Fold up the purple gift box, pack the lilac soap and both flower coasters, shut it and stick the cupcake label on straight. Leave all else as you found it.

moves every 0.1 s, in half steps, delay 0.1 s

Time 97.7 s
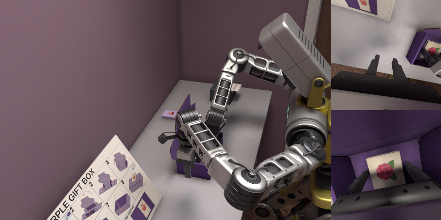C534 R520739514473596510534500594106e563657568 L508706456500600500533500594036e539659392

hold
R500496500
R500460500
R500416500
R501394502
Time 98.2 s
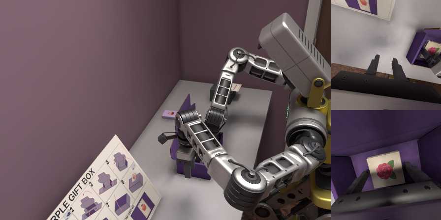C534 R520736514473596510534500594106e564656569 L508706456500600500533500594036e539659392

R503394507e528444511
R512418542
R527448584
R536476613499500498500
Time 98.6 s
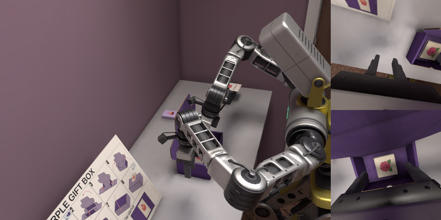C534 R521714518473596510534500594106e570645574 L508706456500600500533500594036e539658392

R538490623
R533496627501500497500e580510593
R527498629e584516583
R517500631500498496500e583524573
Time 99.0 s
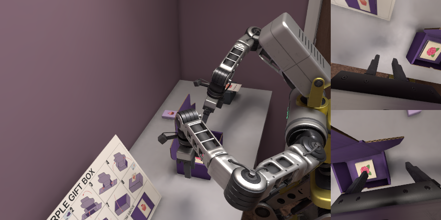C534 R529711544474596509534500594106e587645595 L508706456500600500533500594036e539658392

R505500631e575530559
R480502624500498496500e550528538
R453504615500498496500e516524518
R421508594500498496500e472518494
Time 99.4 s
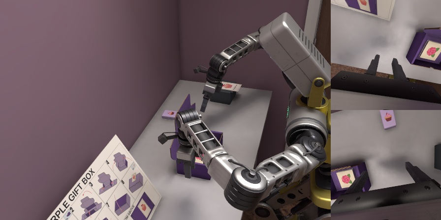C534 R530711572476597508532500595106e602651608 L508706456500600500533500594036e539658392

R396512569499498496500e433516471
R389510546499496496500
R396508530
R406508524502498499500
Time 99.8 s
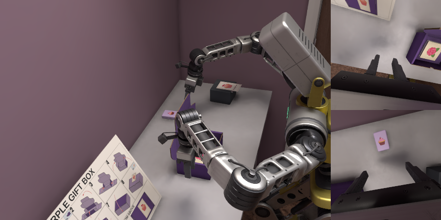C534 R513713589479598507531500595106e591655603 L508706456500600500533500594036e539658392

R428506520502498499500
R453504512
R475502503
hold
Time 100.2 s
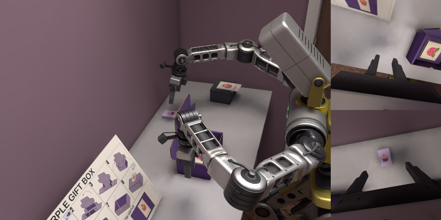C534 R495714595481598506529499596106e577660593 L508706456500600500533500594036e539658392

R497500497500500500500
hold
hold
R488546503500500500469
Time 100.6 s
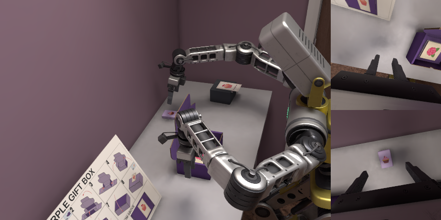C534 R493714595481598506529499596106e576660592 L508706456500600500533500594036e539658392

R476590505500502500500
R478602504
R486586503
R494572502
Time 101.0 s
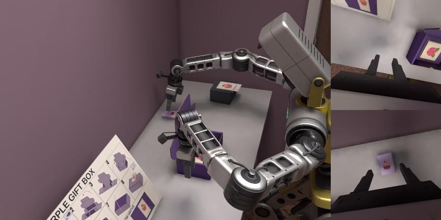C534 R490729595481598506530499595075e572669589 L508706456500600500533500594036e539658392

R498558501
R498532501
hold
hold
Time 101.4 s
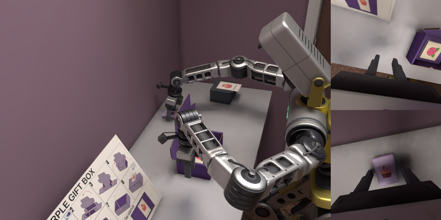C534 R489742596481598507530499595075e570676588 L508706456500600500533500594036e539658392

hold
R500500500500500500495
hold
hold
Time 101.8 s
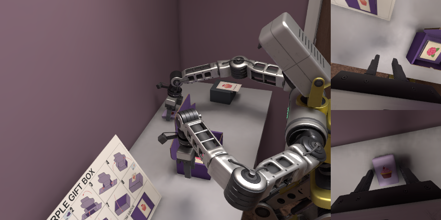C534 R489742596481598507530499595073e570676588 L508706456500600500533500594036e539658392

R502500499500500500495
hold
R500498500500500500495
hold
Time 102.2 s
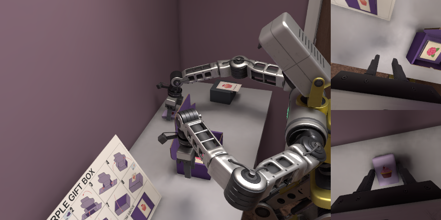C534 R489742596481598507530499595060e570676588 L508706456500600500533500594036e539658392

R500500500500500500495
hold
R500500500500500500495
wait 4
R500476500
